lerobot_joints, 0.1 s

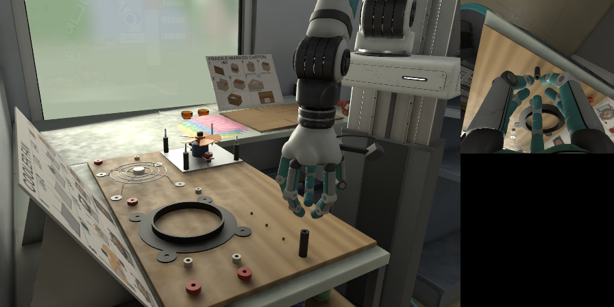R joints -14 42 106 0 33 53, 558 126 940, -1 0 -100, 78 -63 0, 29, tips 0 -22 147, 21 -7 147, 13 18 147, -13 18 146, -21 -7 147. Torso joints 809. Base. Camera 1072 445 1243, -66 -67 -33, -71 70 1
{"j1.pos": -14.1, "j2.pos": 41.7, "j3.pos": 106.0, "j4.pos": 0.0, "j5.pos": 32.6, "j6.pos": 53.0, "grip.pos": 18, "thumb_x.pos": 0.0, "thumb_y.pos": -22.2, "thumb_z.pos": 146.8, "index_x.pos": 21.2, "index_y.pos": -6.9, "index_z.pos": 146.8, "middle_x.pos": 13.3, "middle_y.pos": 17.8, "middle_z.pos": 146.9, "ring_x.pos": -13.2, "ring_y.pos": 18.2, "ring_z.pos": 146.4, "little_x.pos": -21.2, "little_y.pos": -7.0, "little_z.pos": 146.9, "t1.pos": 808.8, "forward.pos": 0.0, "left.pos": 0.0, "turn_left.pos": 0.0}

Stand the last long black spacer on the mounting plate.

{"j1.pos": -14.1, "j2.pos": 42.1, "j3.pos": 105.9, "j4.pos": 0.1, "j5.pos": 31.9, "j6.pos": 53.3, "grip.pos": 18, "thumb_x.pos": 0.0, "thumb_y.pos": -22.1, "thumb_z.pos": 146.6, "index_x.pos": 21.4, "index_y.pos": -6.6, "index_z.pos": 146.0, "middle_x.pos": 13.2, "middle_y.pos": 17.7, "middle_z.pos": 146.9, "ring_x.pos": -13.6, "ring_y.pos": 19.1, "ring_z.pos": 146.3, "little_x.pos": -21.1, "little_y.pos": -6.8, "little_z.pos": 146.0, "t1.pos": 808.8, "forward.pos": 0.0, "left.pos": 0.0, "turn_left.pos": 0.0}
